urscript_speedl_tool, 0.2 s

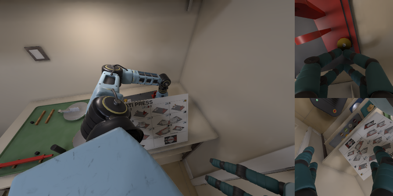R 197 282 3, -19 92 34, -82 -34 46, 112, tips 19 -66 131, 19 66 131, -19 66 131, -19 -66 131. L 104 579 504, 1 100 1, 100 -1 -2, 0, tips 17 5 129, 19 -11 130, -19 -5 132, -19 5 132. Base. Head 60 46. Camera 1439, 0 71 70, 100 0 0

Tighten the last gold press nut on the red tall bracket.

speedl(in_tool([-0.003, 0.002, 0.002, 0.00, 0.00, 0.00]), a=5) # right
rq_move(0) # right
set_thumb([0.000, 0.000, 0.000]) # right
set_index([0.000, 0.000, 0.000]) # right
set_middle([0.000, 0.000, 0.000]) # right
set_ring([0.000, 0.000, 0.000]) # right
speedl(in_tool([-0.004, 0.005, -0.008, -0.01, 0.01, 0.01]), a=5) # left
rq_move(255) # left
set_thumb([0.001, -0.015, -0.004]) # left
set_index([0.000, 0.012, -0.005]) # left
set_middle([0.000, 0.013, -0.007]) # left
set_ring([0.000, -0.013, -0.007]) # left
set_base([0.000, 0.000, 0.00])
set_head([0.00, 0.00])
